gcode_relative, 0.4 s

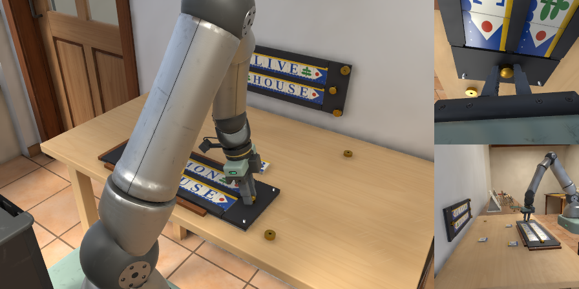R 445 12 893, 7 -25 -97, 96 27 0, 23. Base. Camera -206 -361 1512, 69 50 -53, 59 -81 0

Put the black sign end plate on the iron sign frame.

G91 G1 X0.0 Y-0.1 Z-1.0 A0.1 B0.0 C0.5 S41.6
